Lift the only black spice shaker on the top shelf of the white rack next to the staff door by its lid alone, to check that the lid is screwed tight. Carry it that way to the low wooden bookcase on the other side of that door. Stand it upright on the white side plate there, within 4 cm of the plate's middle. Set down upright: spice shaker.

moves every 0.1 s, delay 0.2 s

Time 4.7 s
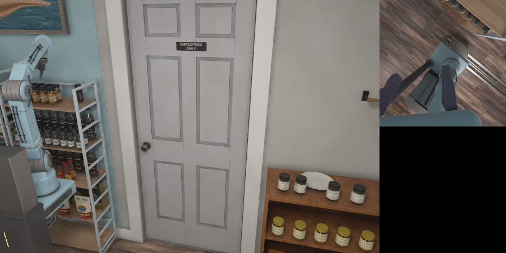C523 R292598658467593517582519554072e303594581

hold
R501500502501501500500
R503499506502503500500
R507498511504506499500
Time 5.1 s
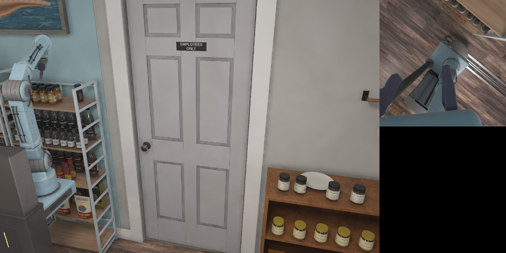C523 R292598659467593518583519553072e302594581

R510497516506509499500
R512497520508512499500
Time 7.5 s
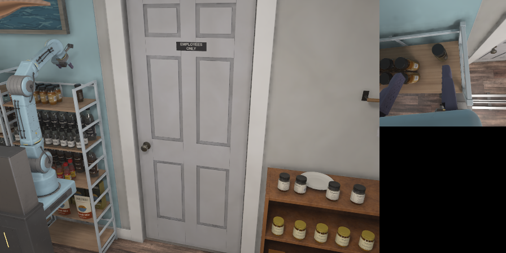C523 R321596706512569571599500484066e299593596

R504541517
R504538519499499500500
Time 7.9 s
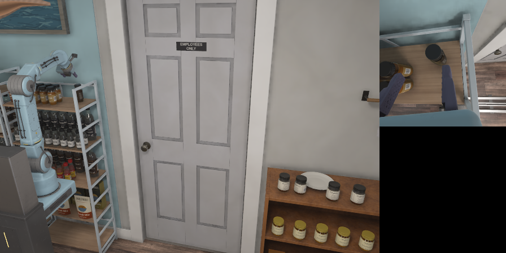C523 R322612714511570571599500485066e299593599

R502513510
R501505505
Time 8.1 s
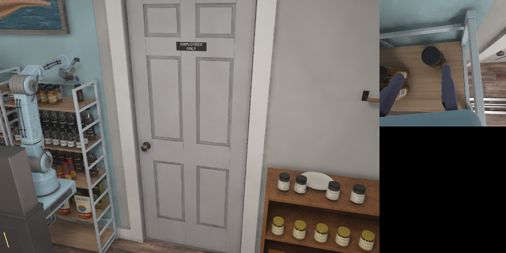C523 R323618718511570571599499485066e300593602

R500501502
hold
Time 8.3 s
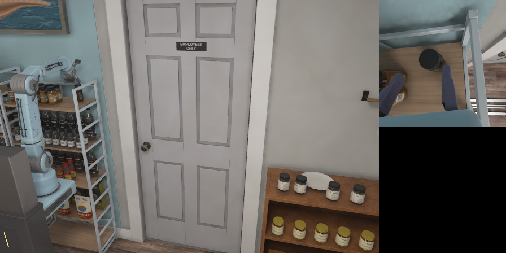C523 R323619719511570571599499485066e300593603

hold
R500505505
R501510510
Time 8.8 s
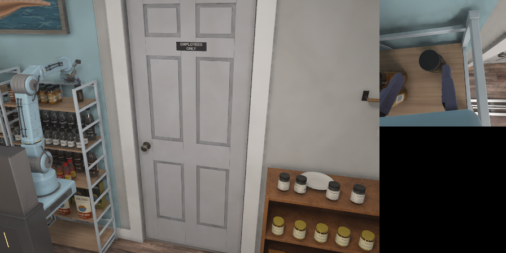C523 R323620720511570571599500485066e300593605

R501513514
R500510510500500500460
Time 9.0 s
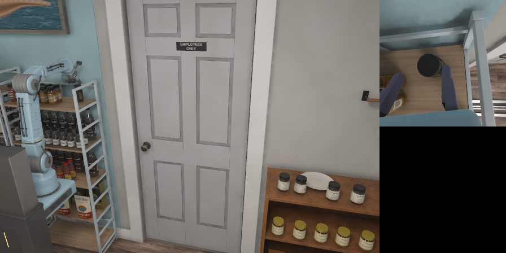C523 R324624724511570571599500485066e301594608

R499505505501500500460
R498501501500500500460
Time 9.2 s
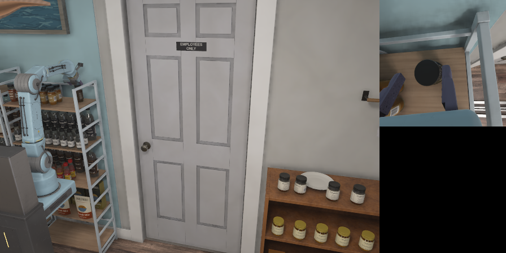C523 R324626726511570571599499485066e301594610

R498499500500500500460
R499499500500500500490
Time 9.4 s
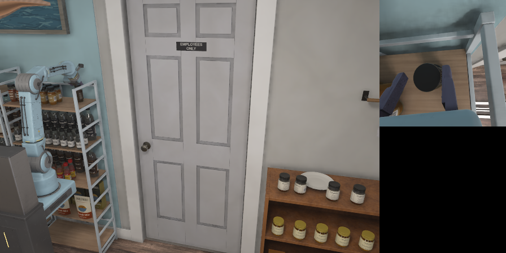C523 R323627727511569571599500484049e301594611

R500499500500500500490
R500498500500500500490
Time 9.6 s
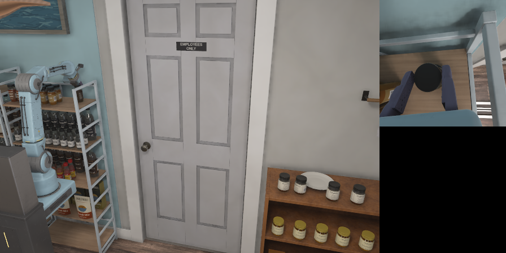C523 R323627727512570571599499484046e301594611

R500493499
R499486497
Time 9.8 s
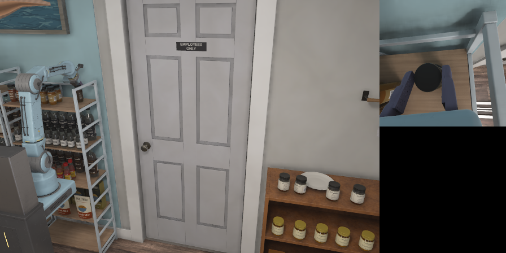C523 R323627727512570571599499484046e301594611

R499482496
R500484497
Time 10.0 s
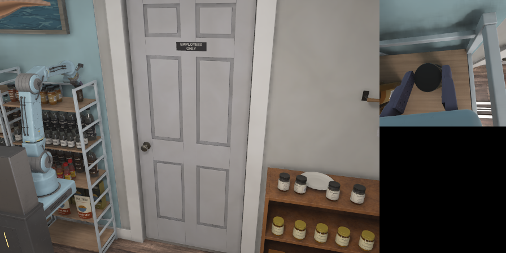C523 R323624726512570571599499485046e301594610

R500490498
hold
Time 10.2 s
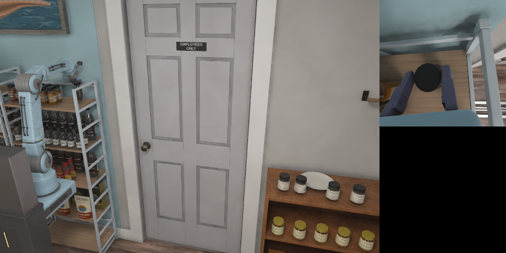C523 R323621726512570571599499485046e301594610

hold
hold
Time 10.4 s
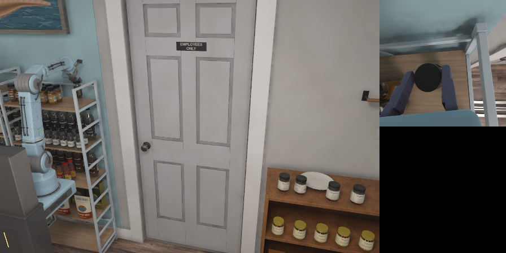C523 R323620726512570571599499485046e301594610

R500491498
R499481496501500501500
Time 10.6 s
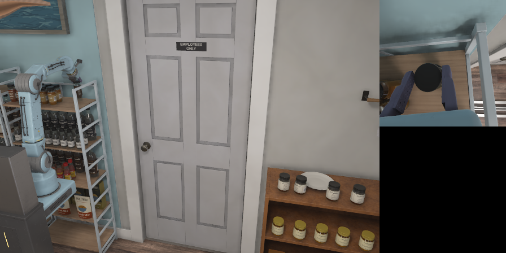C523 R323619726512570571599499485046e301594610

R498468492
R498458490
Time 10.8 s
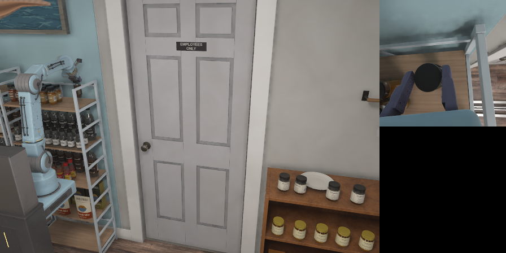C523 R323616725511569571599500485046e301594610

R499450487
R502448485500501500500
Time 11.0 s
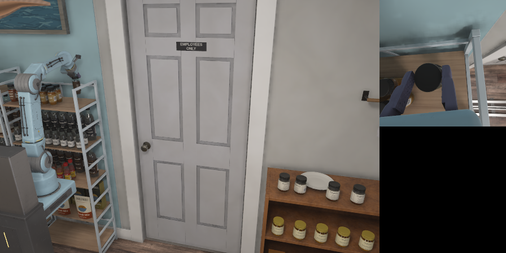C523 R322604722511569571599500485046e301594609

R510450479500504500500
R520457474500507500500
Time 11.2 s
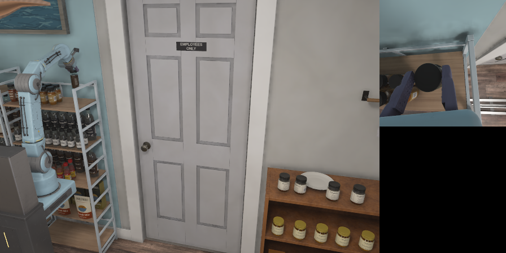C523 R323593718512569571599500484046e301594610

R531470469501509500500
R539483466501511500500
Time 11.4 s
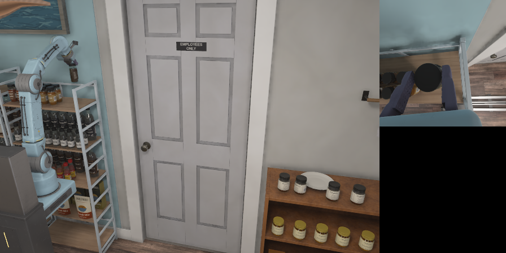C523 R328585712516569570598500478046e301594611

R544494464500512500500
R546502464500513500500
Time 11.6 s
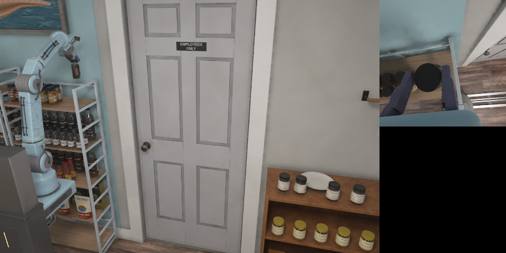C523 R337582704522569569595500470046e302594608

R544510467500512501500
R543516467500512501500
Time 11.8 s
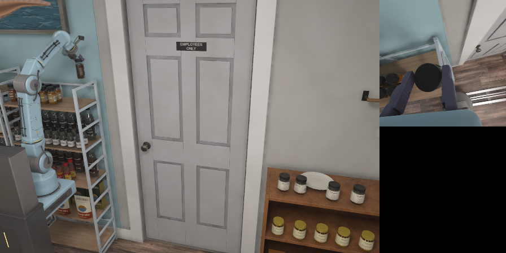C523 R345583699527569567593500463046e302593603

R541523468500511500500
R539528470500511500500
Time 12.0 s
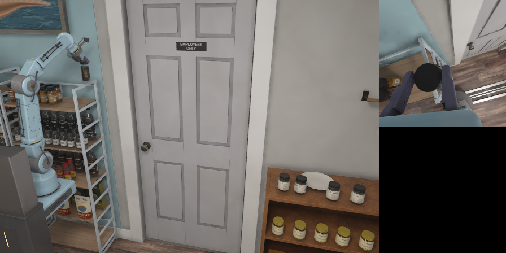C523 R354586692532569565589501455046e301593599

R536533472500510500500
R533536474500509500500
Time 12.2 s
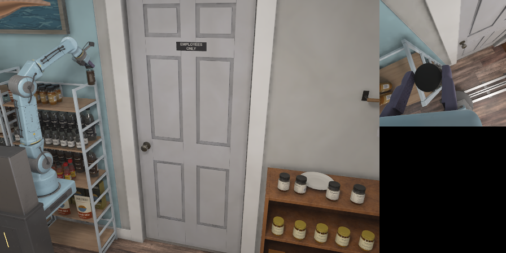C523 R363592685537569562585501448046e300593594

R530534475500508500500
R526530478500507500500
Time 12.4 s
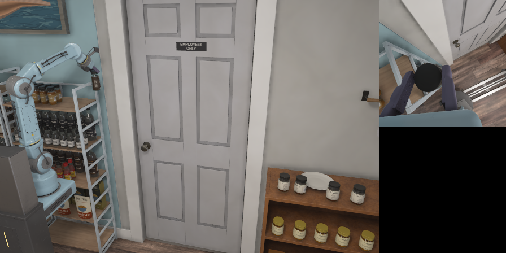C523 R372602678543569559581501441046e299593591

R520523484500506500500
R512514490500504500500e502500496
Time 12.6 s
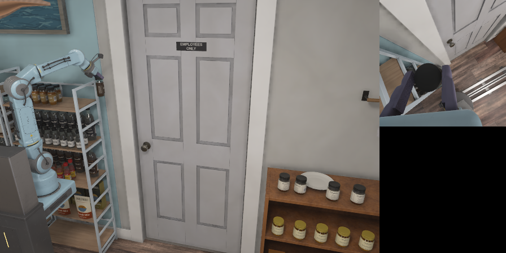C523 R377609674546569556577501437046e299593589

R505506495e503500497
hold
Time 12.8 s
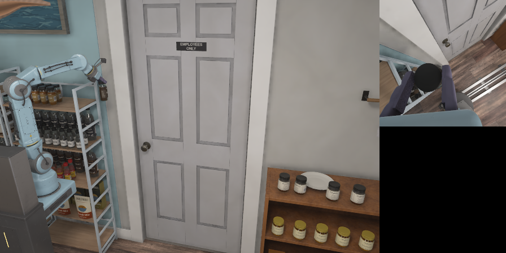C523 R379611672547569555576500435046e299593588

R500499500
hold
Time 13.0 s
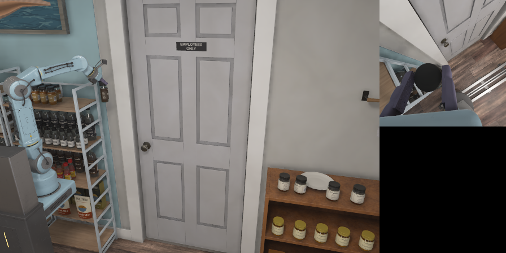C523 R380611672547569555576500435046e299593587

hold
B500497500
B500493500
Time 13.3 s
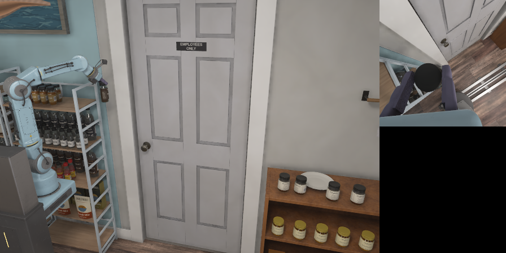C523 R380611672547569555576500435046e299593587

B500488500
B500482500
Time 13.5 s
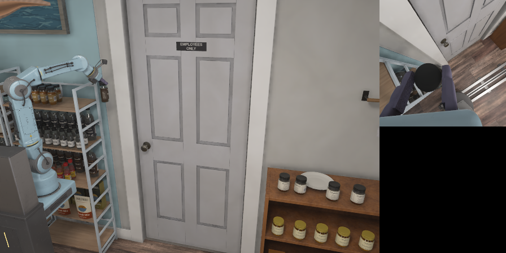C523 R382611671547569555576500435046e300593587

B500477500
B500472500
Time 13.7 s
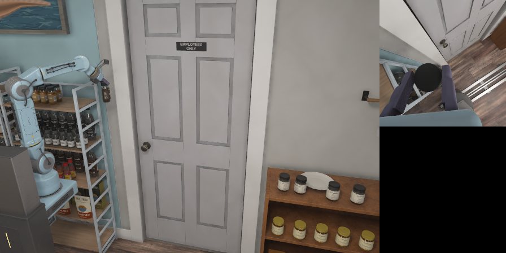C523 R384611671547569555576500435046e304593586

B500467501
B500463501
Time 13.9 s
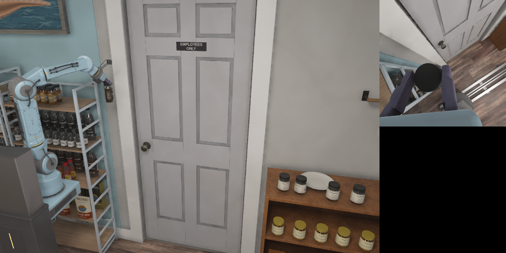C523 R392611669547569555576500435046e309593585

B500459500
B500455500
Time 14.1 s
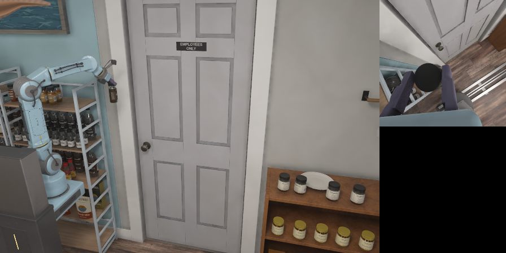C523 R398611667547569555576500435046e317593583

B500450500
B500446501
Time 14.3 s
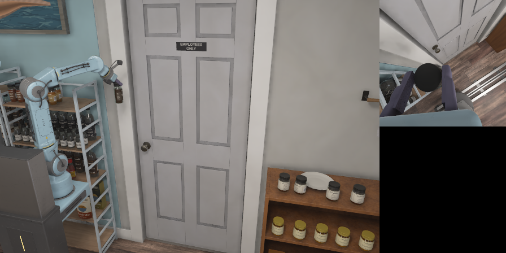C523 R409611664547569555576500435046e326593580

B500443501
B500440501
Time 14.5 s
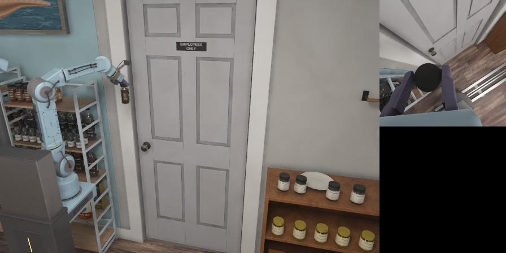C523 R418611662547569555576500435046e338593577

B500437500
B500436500
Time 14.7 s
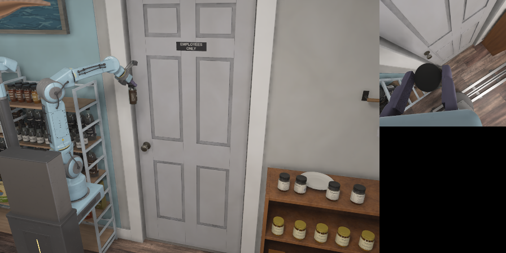C523 R430611659547569555576500435046e350593574

B499433501
B499431501
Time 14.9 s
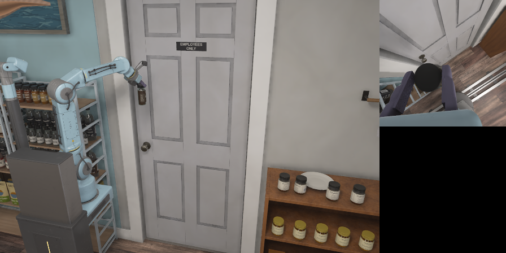C523 R444611655547569555576500435046e364593570

B500430500
B500429500
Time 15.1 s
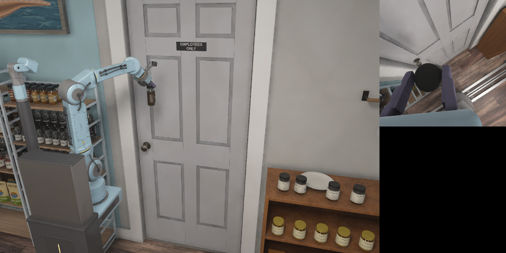C523 R459611651547569555576500435046e378593566

B500427501
B500427501
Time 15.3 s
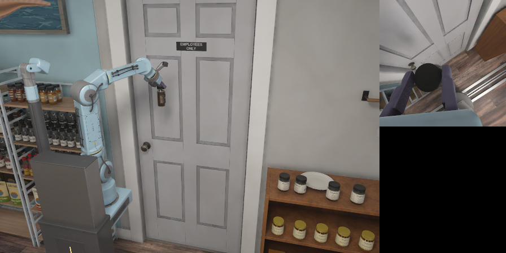C523 R473611647547569555576500435046e393593563

B499428501
B499428501
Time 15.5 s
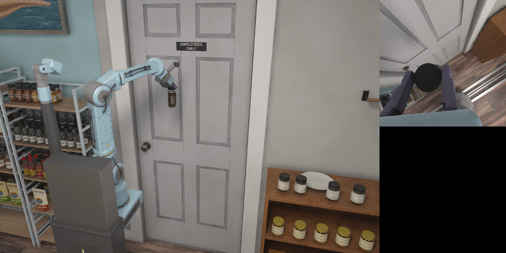C523 R492611642546569555576500435046e408593559

B500429500
B500431500
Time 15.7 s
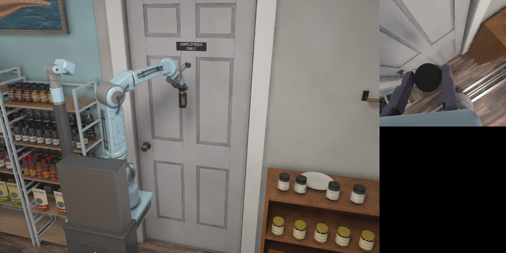C523 R508611638546569556576501436046e424593554

B499431501
B499433501
